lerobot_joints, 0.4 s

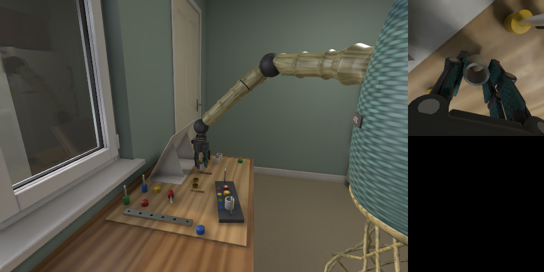R joints 99 43 35 77 -67 -45 -117, 799 -468 59, -1 0 -100, -66 -75 0, 36. Torso joints 823. Base. Camera 332 539 563, 39 -88 -28, -91 -41 1
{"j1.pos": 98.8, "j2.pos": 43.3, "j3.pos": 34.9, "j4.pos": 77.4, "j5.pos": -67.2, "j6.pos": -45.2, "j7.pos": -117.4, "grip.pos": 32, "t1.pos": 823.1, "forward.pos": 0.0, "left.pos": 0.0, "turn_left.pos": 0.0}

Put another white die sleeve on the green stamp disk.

{"j1.pos": 104.9, "j2.pos": 41.5, "j3.pos": 31.6, "j4.pos": 89.4, "j5.pos": -72.9, "j6.pos": -43.0, "j7.pos": -99.6, "grip.pos": 0, "t1.pos": 824.2, "forward.pos": 0.0, "left.pos": 0.0, "turn_left.pos": 0.0}
